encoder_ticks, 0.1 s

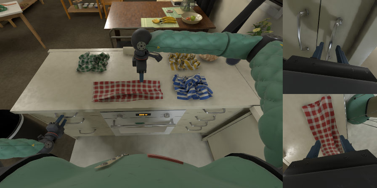R joints 80 32 -87 122 -99 93 -1, 589 1 1106, 0 0 -100, -100 0 0, 64. L joints 58 82 -132 114 -66 -64 56, 454 560 802, 95 2 -31, 31 1 95, 40. Torso joints 831. Base. Head 0 55. Camera 128 3 1582, 57 0 -82, 0 -100 0
2953,2415,1061,3434,923,3101,2037,64,2709,2977,545,3347,1303,1317,2680,40,831,0,0,2048,2047,2673

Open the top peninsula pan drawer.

2953,2415,1061,3434,922,3100,2037,64,2679,2977,584,3343,1304,1326,2677,41,832,0,0,2048,2047,2673
